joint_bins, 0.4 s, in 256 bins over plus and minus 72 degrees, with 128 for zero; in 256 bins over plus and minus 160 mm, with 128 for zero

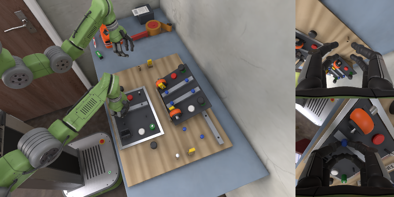R joints -32 -28 94 27 37 -114 26, 419 14 66, 0 0 -100, 73 69 0, 13, tips 18 -15 146, 18 14 145, -18 6 142, -18 -7 143. L joints 21 0 59 58 75 -143 -98, 552 299 167, 20 -24 -95, 78 62 0, 31, tips 18 23 146, 18 -24 147, -18 -23 147, -18 23 147. Torso joints 715. Base. Camera 468 -405 856, 11 48 -87, 93 -35 -8

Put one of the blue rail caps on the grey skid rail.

128 129 124 131 128 128 128 0 128 128 128 128 128 128 128 128 128 128 128 128 128 127 131 126 128 128 128 61 128 128 128 128 128 128 128 128 128 128 128 128 125 128 128 128
